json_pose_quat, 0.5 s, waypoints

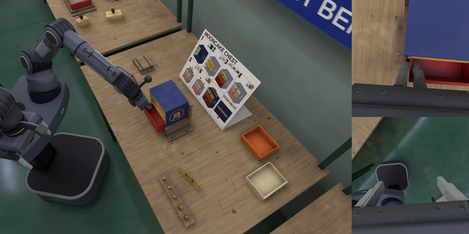R 406 -310 343, 0 0 -100, 0 -100 0, 110. L 639 94 94, 31 26 -91, 65 -76 0, 10. Base. Camera 886 -587 1023, -9 56 -82, 99 17 0
{"right": {"position": [0.406, -0.310, 0.343], "rotation": [0.001, -1.000, 0.000, 0.001], "gripper": 0.110}, "left": {"position": [0.639, 0.094, 0.094], "rotation": [0.071, -0.918, -0.337, -0.195], "gripper": 0.010}, "base": [0.000, 0.000, 0.000]}

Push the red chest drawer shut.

{"right": {"rotation": [0.000, -1.000, 0.000, 0.001]}, "left": {"position": [0.635, 0.085, 0.116], "rotation": [0.074, -0.916, -0.337, -0.204], "gripper": 0.016}, "base": [0.000, 0.000, -0.001]}
